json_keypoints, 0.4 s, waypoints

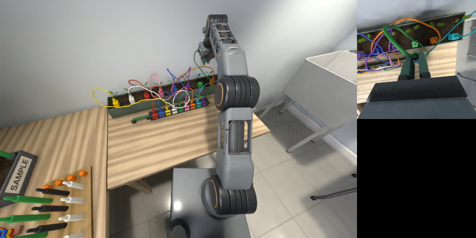R 681 29 270, 36 2 -93, 34 -93 11, 13. Base. Head 1 53. Camera 14 168 603, 60 1 -80, 2 -100 0
{"arm": {"points": [637.4, 26.5, 381.8, 675.6, 44.0, 268.2, 686.7, 13.1, 272.0]}, "base": [0.0, 0.0, 0.000], "head": [0.017, 0.924]}

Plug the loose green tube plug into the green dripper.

{"arm": {"points": [613.0, 11.9, 279.3, 669.2, 34.5, 175.2, 673.4, 14.6, 175.1]}}
